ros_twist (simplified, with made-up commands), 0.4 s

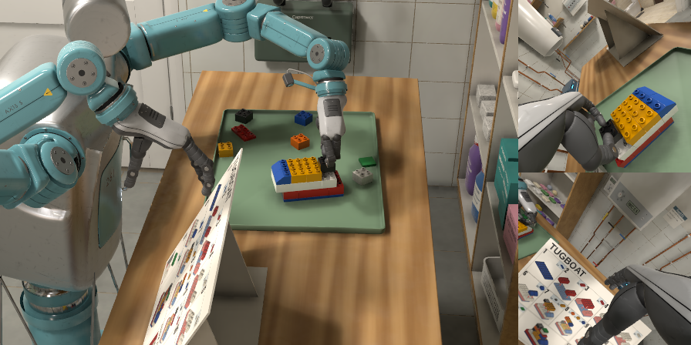R 370 -392 320, 0 0 -100, 100 0 0, 96, tips 15 -12 123, 21 106 124, 4 106 125. L 603 75 74, 0 -1 -100, -21 98 -1, 8, tips 17 -30 107, 18 -62 108, 7 -45 63. Base. Camera 620 -1457 1036, -9 84 -54, 100 10 -1

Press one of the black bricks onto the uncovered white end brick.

right_twist: {linear: {x: 0.000, y: 0.000, z: 0.000}, angular: {x: 0.00, y: 0.00, z: 0.00}}
right_gripper: {position: 0.096}
right_thumb: {thumb_x: 0.000, thumb_y: 0.000, thumb_z: 0.000}
right_index: {index_x: 0.000, index_y: 0.000, index_z: 0.000}
right_middle: {middle_x: 0.000, middle_y: 0.000, middle_z: 0.000}
left_twist: {linear: {x: 0.001, y: 0.003, z: -0.025}, angular: {x: 0.00, y: 0.00, z: 0.00}}
left_gripper: {position: 0.000}
left_thumb: {thumb_x: 0.000, thumb_y: 0.000, thumb_z: 0.000}
left_index: {index_x: 0.000, index_y: 0.000, index_z: 0.000}
left_middle: {middle_x: 0.000, middle_y: 0.000, middle_z: 0.000}
cmd_vel: {linear: {x: 0.000, y: 0.000}, angular: {z: 0.000}}
